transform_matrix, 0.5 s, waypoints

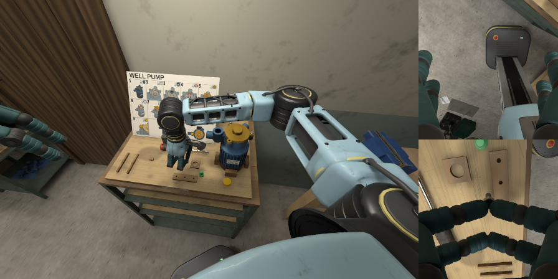R 449 -68 918, 1 0 -100, -78 63 -1, 0, tips 19 -7 109, 19 9 109, -19 5 107, -19 -6 107. L 362 197 1205, 0 0 -100, 0 -100 0, 112, tips 19 66 131, 19 -66 131, -19 -66 131, -19 66 131. Base. Head -24 49. Camera 125 -31 1391, 60 -27 -75, -41 -91 0
right matrix: -0.631 -0.775 0.008 0.449 -0.775 0.631 -0.003 -0.068 -0.003 -0.008 -1.000 0.918; gripper: 0.000; thumb: 0.019 -0.007 0.109; index: 0.019 0.009 0.109; middle: -0.019 0.005 0.107; ring: -0.019 -0.006 0.107
left matrix: 1.000 0.002 -0.002 0.362 0.002 -1.000 -0.002 0.197 -0.002 0.002 -1.000 1.205; gripper: 0.112; thumb: 0.019 0.066 0.131; index: 0.019 -0.066 0.131; middle: -0.019 -0.066 0.131; ring: -0.019 0.066 0.131
base: 0.000 0.000 0.000
head: -0.421 0.850

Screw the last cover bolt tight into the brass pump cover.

right matrix: 0.215 -0.977 0.002 0.419 -0.977 -0.215 -0.005 -0.145 0.006 -0.001 -1.000 1.001; gripper: 0.001; thumb: 0.019 -0.003 0.106; index: 0.019 0.002 0.103; middle: -0.019 0.000 0.103; ring: -0.019 -0.001 0.103
left matrix: 1.000 0.002 -0.002 0.362 0.002 -1.000 -0.001 0.197 -0.002 0.001 -1.000 1.205
